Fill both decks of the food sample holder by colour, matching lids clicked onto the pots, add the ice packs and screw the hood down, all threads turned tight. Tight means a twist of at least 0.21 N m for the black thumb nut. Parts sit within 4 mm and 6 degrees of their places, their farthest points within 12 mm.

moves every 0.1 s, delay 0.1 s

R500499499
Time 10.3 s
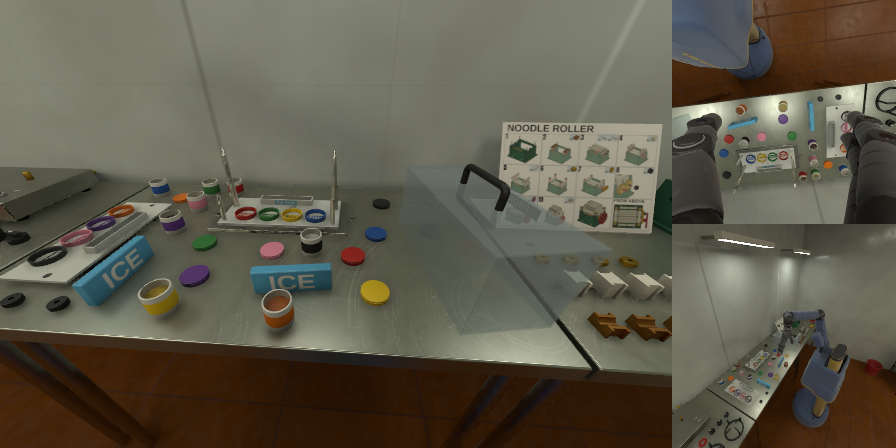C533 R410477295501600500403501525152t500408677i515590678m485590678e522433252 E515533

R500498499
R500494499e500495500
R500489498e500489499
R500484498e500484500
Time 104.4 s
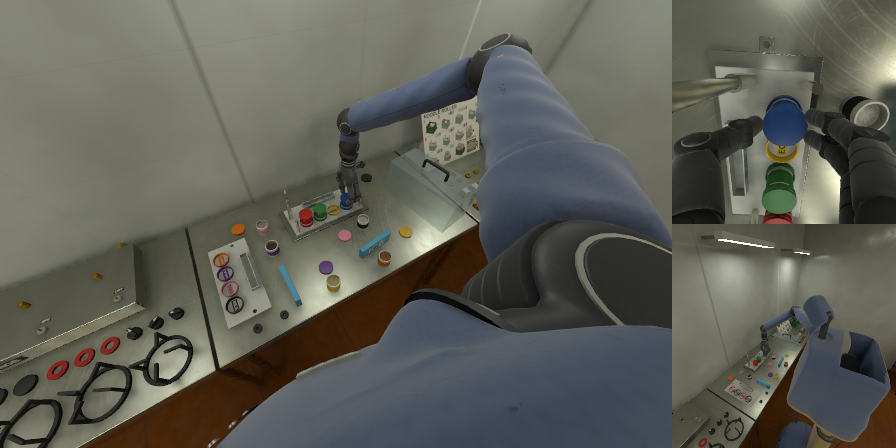C553 R510703440500600500549500413052t500462677i515536678m485537678e587556392 E470552

Rt500492500i500509500m500508500
Rt500492500m500506500
hold
Rt500498500
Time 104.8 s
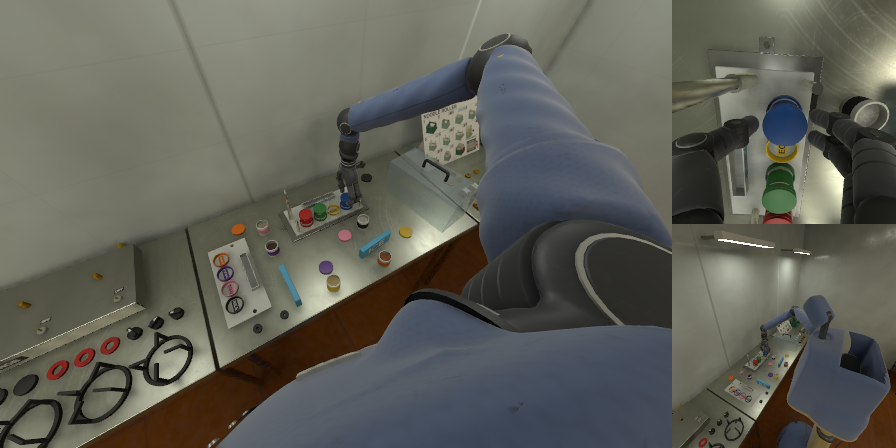C553 R510703440500600500549500413066t500455677i515543678m485544678e587556392 E470552

R499496499
R499487499
R501478496
R506475487
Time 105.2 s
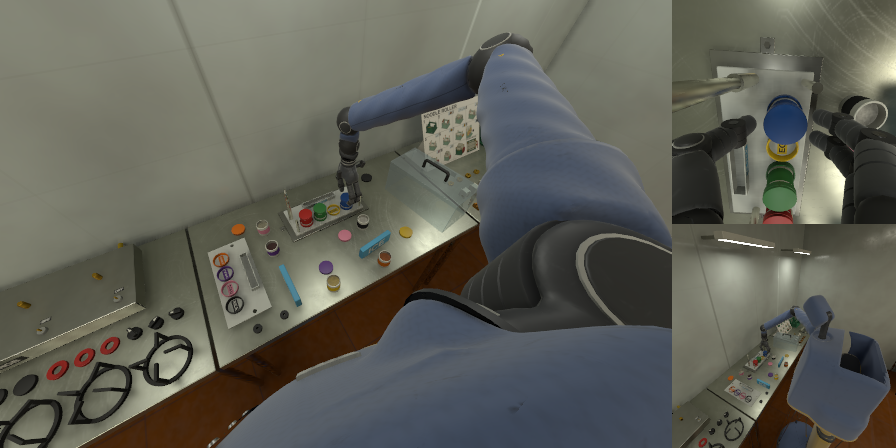C553 R510701441500600500550500413069t500453677i515545678m485545678e588555392 E470552

R512478476e521488493
R521483467
R529491461e540504483
R535498461
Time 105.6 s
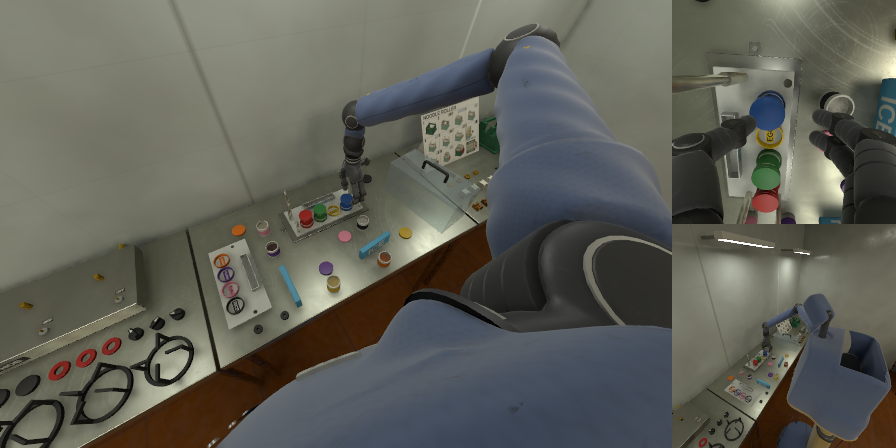C553 R515694432500600500550500413069t500453677i515545678m485545678e598552388 E470552

R537499465e544513478
R540500468e541507477
R542504470
R543506473
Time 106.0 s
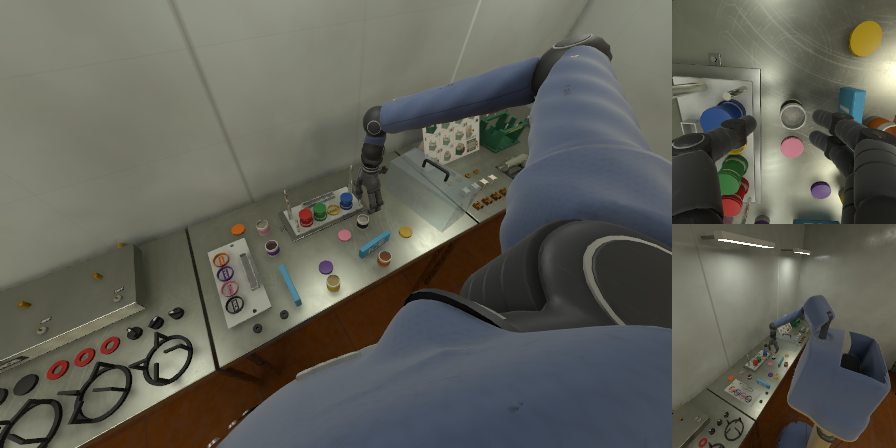C553 R531692417500600500549500413070t500453677i515545678m485545678e618554378 E470552

R544508476e539513471
R546509480e540515468
R547511484
R547515488
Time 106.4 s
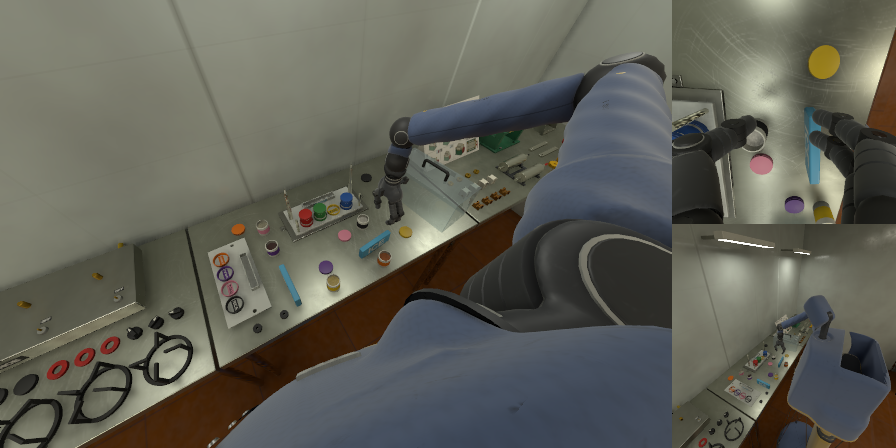C553 R551696408500600500550500413070t500453677i515545678m485545678e636558365 E470552

R545520491
R540525495
R533528499
R520526500
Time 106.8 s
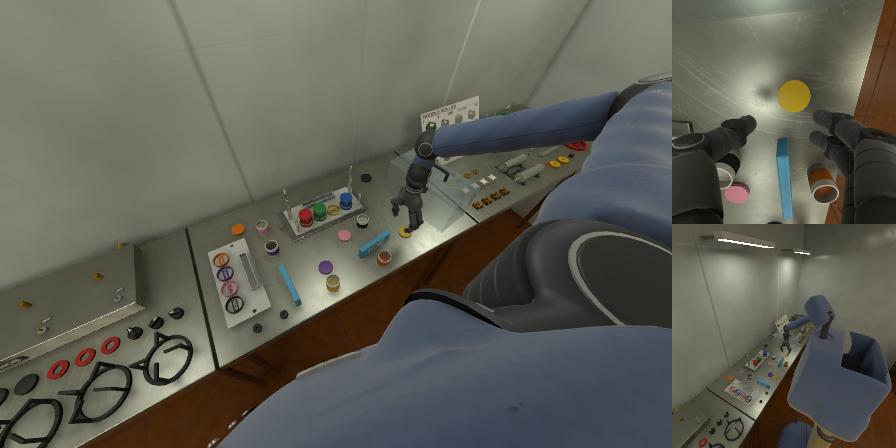C553 R570705405500600500550500413070t500453677i515545678m485545678e647561355 E470552

R509520500
R502510499
hold
hold
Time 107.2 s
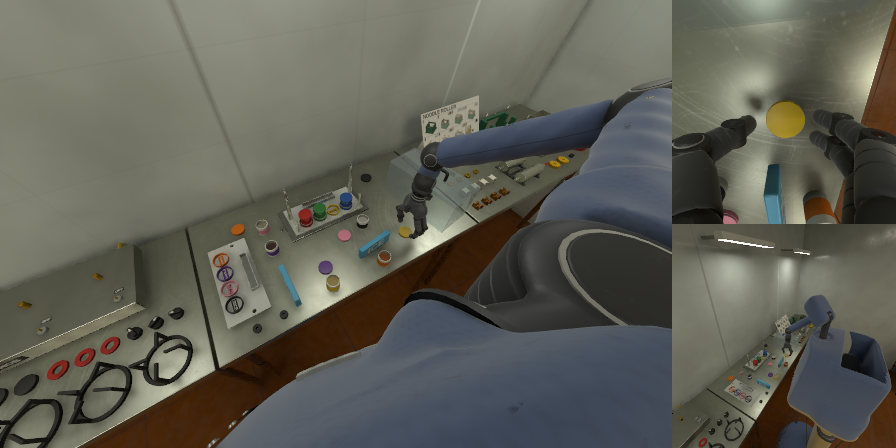C553 R576715405500600499550500413070t500453677i515545678m485545678e647563355 E470552

hold
hold
R499506499
R498513499t500501500i500499500
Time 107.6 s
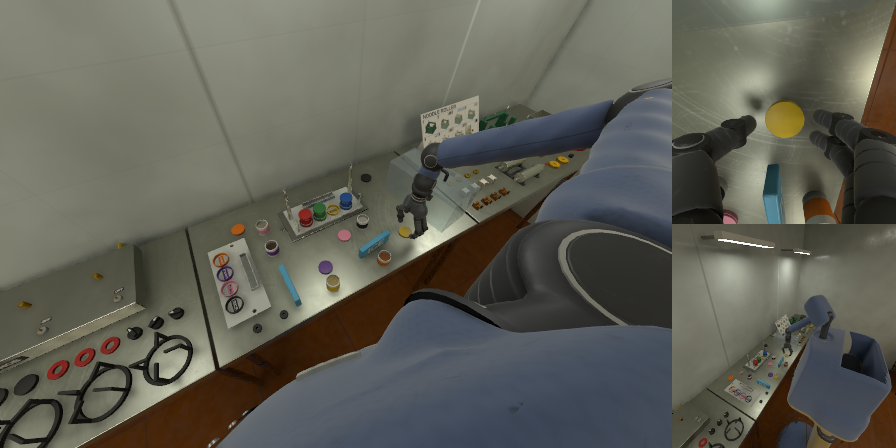C553 R576715405500600500550500413070t500453677i515545678m485545678e647563355 E470552

R498514498t500504500i500497500m500497500
R499509498t500501500i500499500m500500501
R500504498t500505500i500496500m500496500
Rt500499500i500499500m500499500
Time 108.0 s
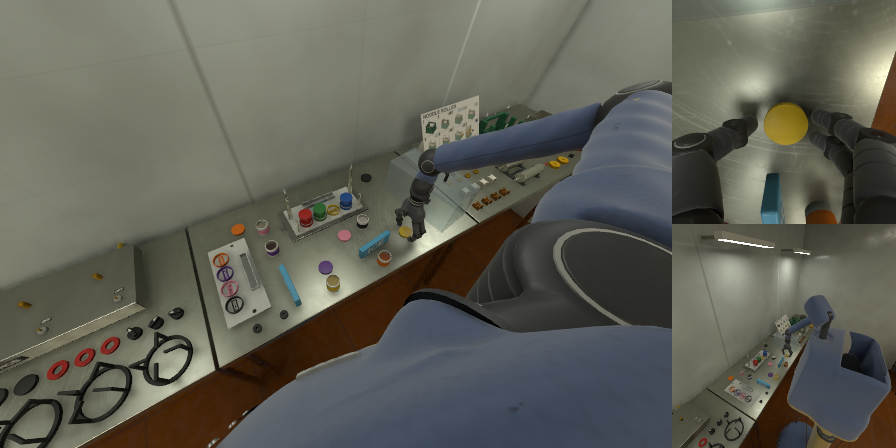C553 R575721404500600500550500413066t500455677i515544678m485544678e645565357 E470552

Rt500499500i500501500
Ri500501500m500501500
hold
R499500499i500501500
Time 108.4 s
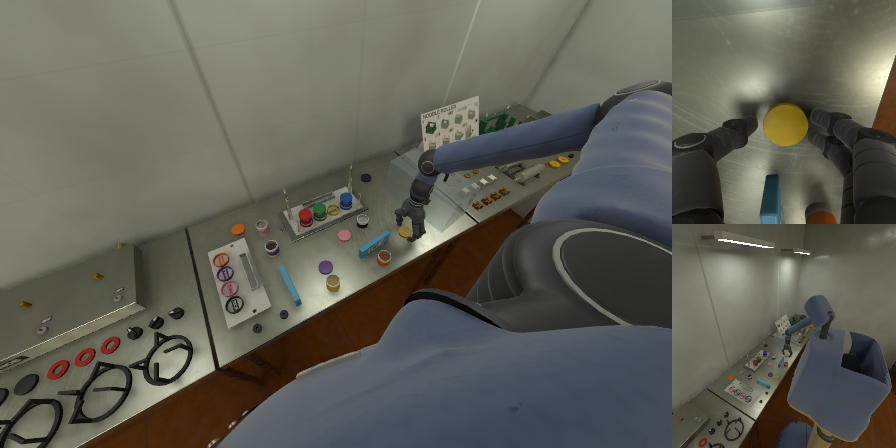C553 R575721405500600500550500413065t500455677i515543678m485543678e645565357 E470552

R500501499i500501500
R500501498i500501500
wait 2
Rt500505500i500496500m500495500
R500500498i500495500
hold
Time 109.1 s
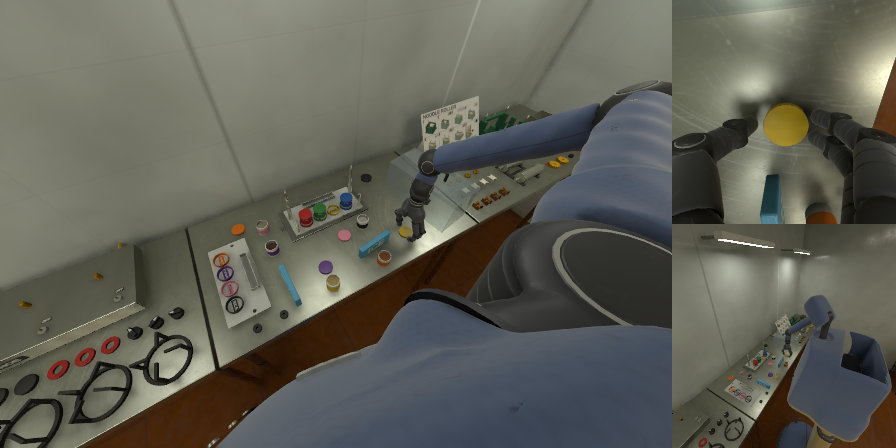C553 R575721405500600500550500413064t500456677i515542678m485542678e645565357 E470552

Rt500505500i500495500m500495500
Rt500505500i500495500
Rt500505500m500495500
Rt500505500i500495500m500496500
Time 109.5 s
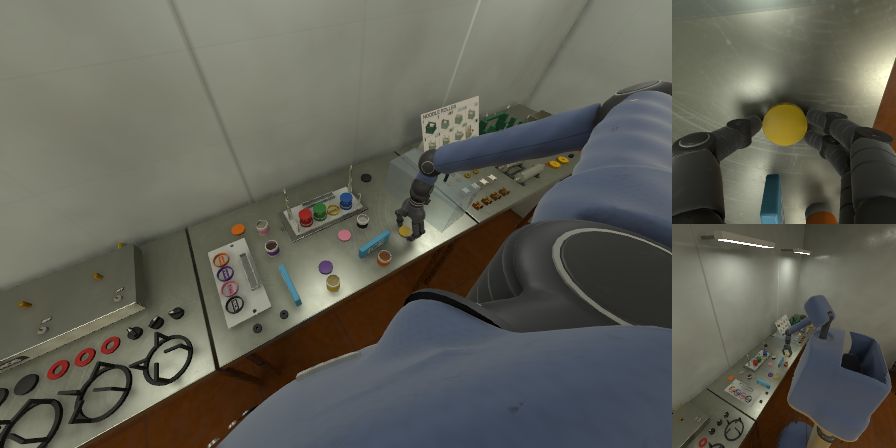C553 R575721405500600500550500413054t500461677i515537678m485538678e645565357 E470552

R500500498t500501500m500501500
Rt500503499i500499500m500499500
Rt500506499i500498500m500497500
R500498499t500509498i500495499m500494499
R499489498
R497477496t500509498i500494499m500493499
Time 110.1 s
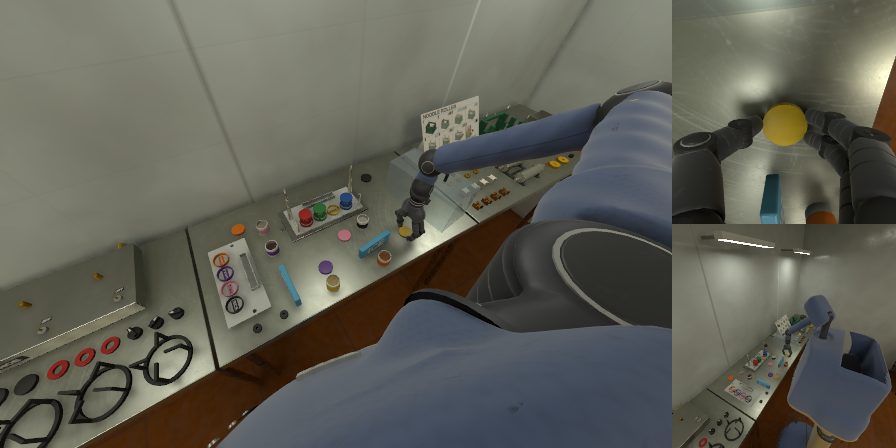C553 R575721405500600500550500413051t500462677i515536678m485537678e645565357 E470552

R489466490
R479461484
R472464477
R465470473
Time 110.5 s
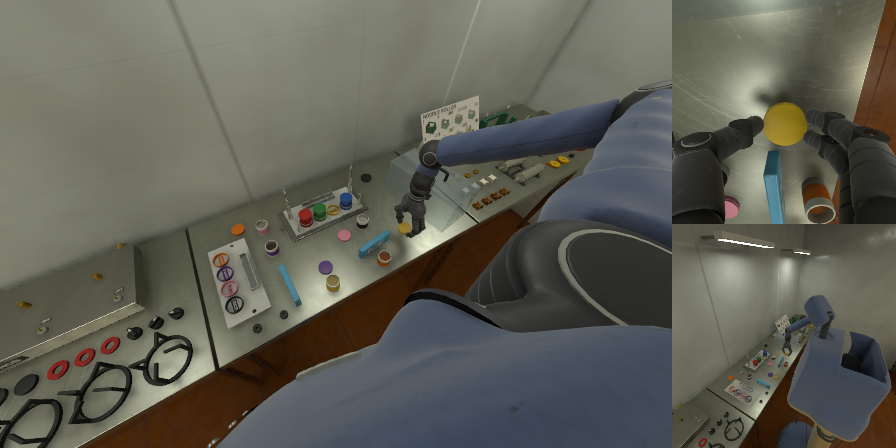C553 R571708401500600500549500413051t500463676i515536678m485536678e648562353 E470552

R463476471e489497511
R462479470e486496514
R461481469e485497515
R461483467e482499517
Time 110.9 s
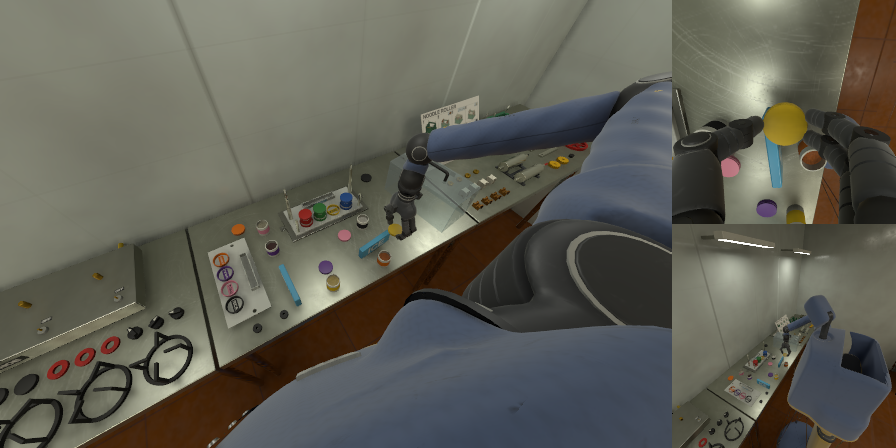C553 R556697389500600501549500413051t500463676i515535678m485536678e646560357 E470552

R460485467e478499520
R460486467e476498522
R460487468
R459489467
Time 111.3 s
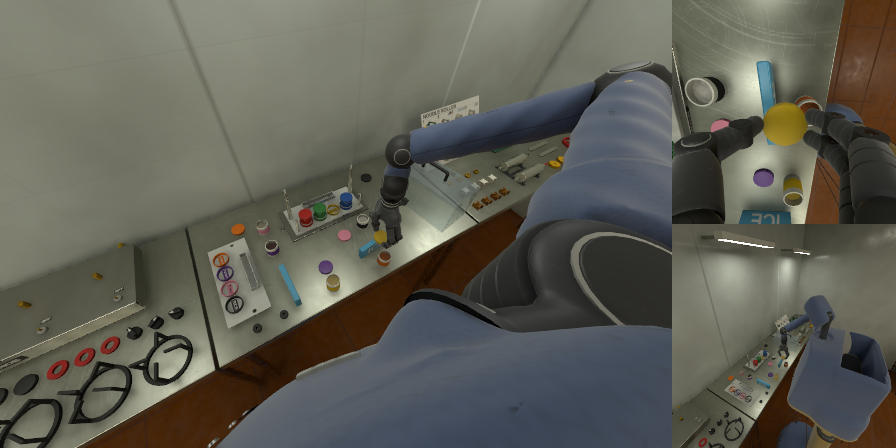C553 R539691376500600501549500413051t500463676i515535678m485536678e636559366 E470552

R460491467
R460492467
R460494467e456502526
R459496467e452501527
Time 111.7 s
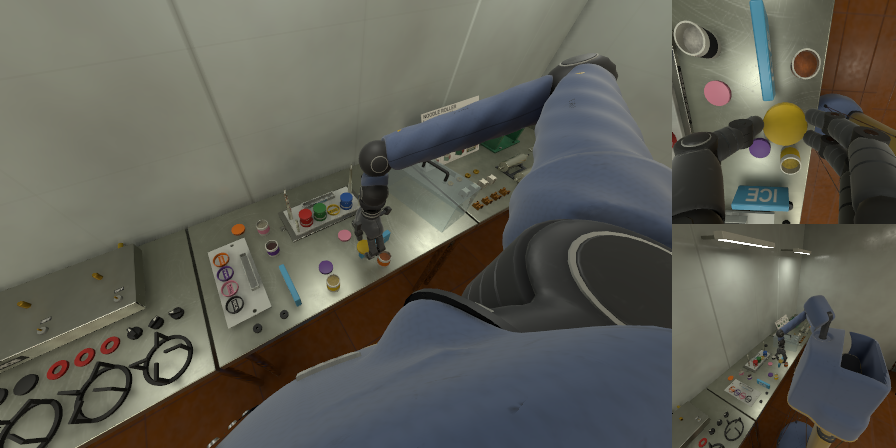C553 R524688363500600501549500413051t500463676i515535678m485536678e620560378 E470552

R458499467e448506525
R460504467e448511522
R464513469e449515518
R470520474e457519513
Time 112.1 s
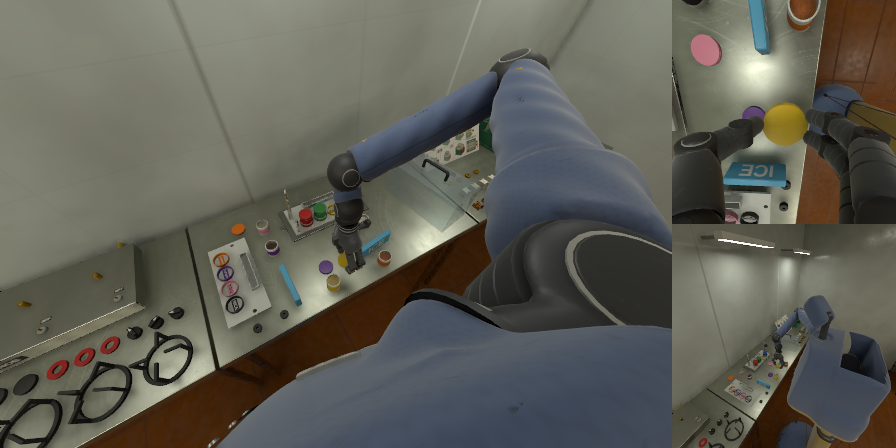C553 R505687348500600500549500413051t500463676i515535678m485536678e594562390 E470552

R481522483e475519506
R492520491
R498511497
hold
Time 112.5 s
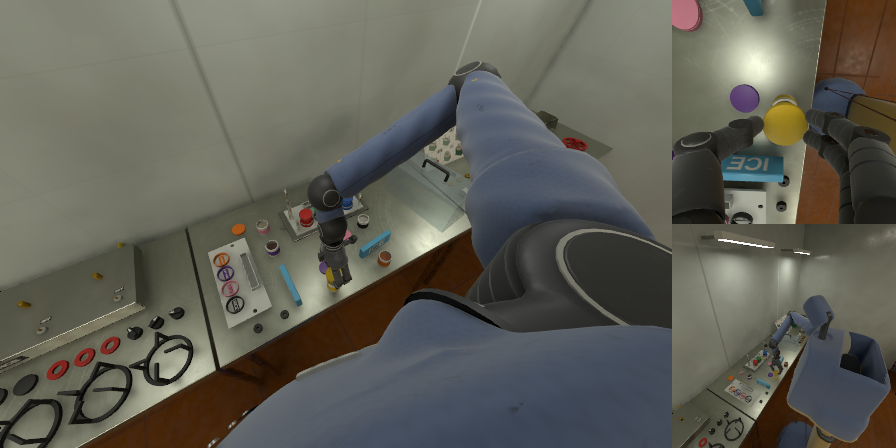C553 R497697340501600500549500413051t500463676i515535678m485536678e580570394 E470552

hold
R499498498
R499500498
R499507498
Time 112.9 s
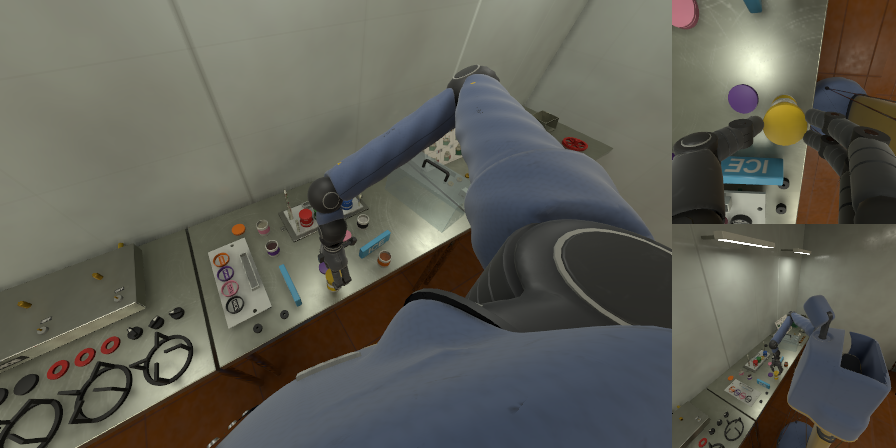C553 R496698340500600500550500413051t500463676i515535678m485536678e579571394 E470552

R498514498
R499516498
R500514499
R500508499
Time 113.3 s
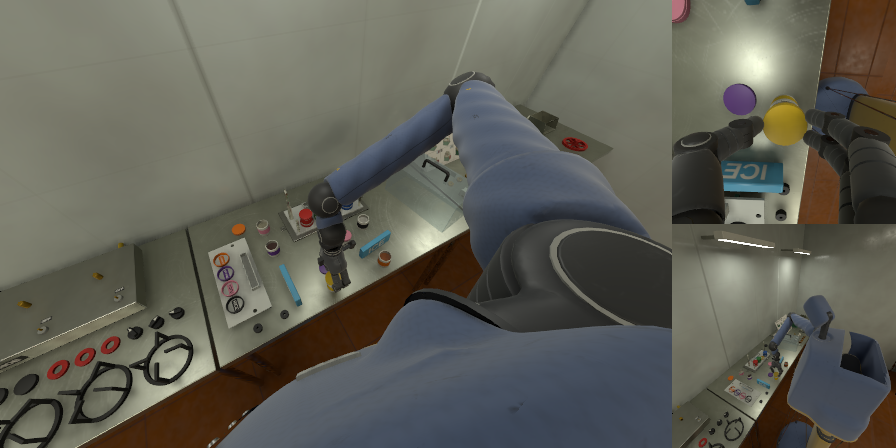C553 R496703340500600500550500413051t500463676i515535678m485536678e579575393 E470552

hold
hold
hold
R499502498
